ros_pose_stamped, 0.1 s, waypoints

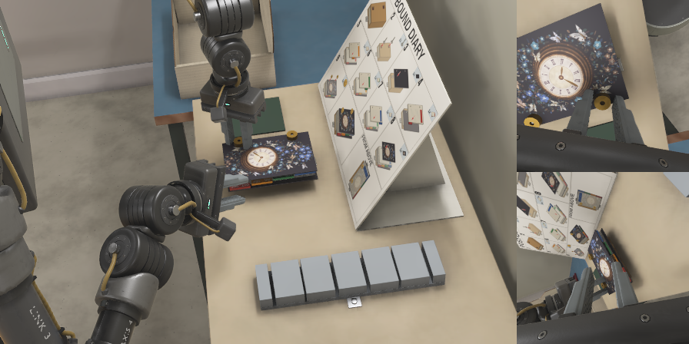R 425 -57 141, 70 50 -52, -35 -40 -85, 25. L 472 149 66, 0 0 -100, -74 67 0, 27. Base. Camera 279 -1019 1100, 14 71 -69, 96 -27 -9
right_pose: {position: {x: 0.4247, y: -0.0572, z: 0.1406}, orientation: {x: -0.798, y: 0.351, z: -0.251, w: 0.420}}
right_gripper: {position: 0.0249}
left_pose: {position: {x: 0.4717, y: 0.1489, z: 0.0656}, orientation: {x: -0.407, y: 0.913, z: 0.001, w: 0.002}}
left_gripper: {position: 0.0269}
base: {forward: 0.0000, left: 0.0000, turn_left: 0.000}

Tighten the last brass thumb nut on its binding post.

right_pose: {position: {x: 0.4248, y: -0.0572, z: 0.1404}, orientation: {x: -0.797, y: 0.350, z: -0.252, w: 0.422}}
left_pose: {position: {x: 0.4715, y: 0.1487, z: 0.0653}, orientation: {x: -0.694, y: 0.720, z: 0.001, w: 0.001}}
base: {forward: 0.0005, left: 0.0000, turn_left: 0.001}
